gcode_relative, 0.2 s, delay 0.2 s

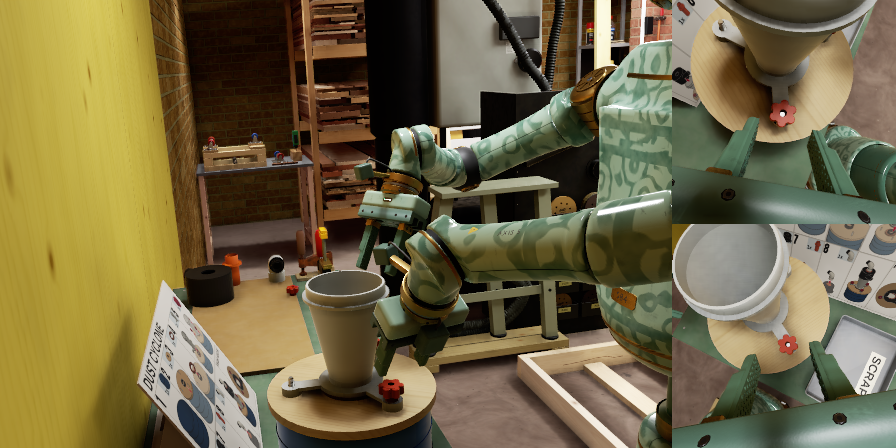R 488 -160 1110, 42 33 -85, 60 -80 -1, 51. L 506 53 1040, 13 -51 -85, -97 -24 -1, 51. Base. Camera 704 836 1436, -15 -96 -24, -98 16 -6

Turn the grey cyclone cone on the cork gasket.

T1 G91 G1 X5.3 Y9.5 Z17.9 A-2.4 B3.1 C2.6 S65.9
